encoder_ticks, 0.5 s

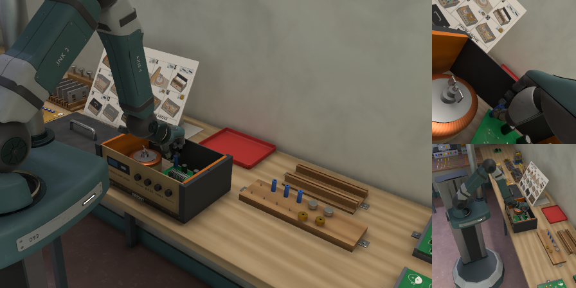R joints -86 41 125 -37 3, 79 530 70, -1 23 -97, 10 97 23, 1, tips 16 36 124, 16 61 126, 6 44 66. Torso joints 649. Base. Camera 681 -410 722, -39 79 -48, 88 47 5
1068,2519,3470,1632,2080,1,16,36,124,16,61,126,6,44,66,649,0,0,2048

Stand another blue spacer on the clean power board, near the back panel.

1067,2519,3471,1631,2080,7,16,32,124,16,63,126,6,43,71,649,0,0,2048
